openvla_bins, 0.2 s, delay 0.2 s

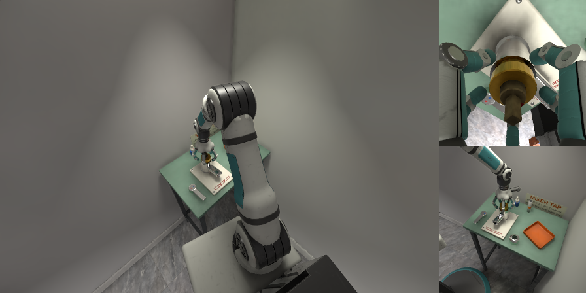R -84 64 949, 0 68 73, 54 62 -57, 75, tips 0 -46 146, 43 -14 146, 27 37 146, -27 37 146, -43 -14 146. Base. Head -26 47. Camera 887, 0 -68 -74

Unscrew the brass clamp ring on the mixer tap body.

128 128 128 128 128 128 103 128 131 128 126 129 128 127 126 128 129 126 128 130 129 128 128 128 128 128 128
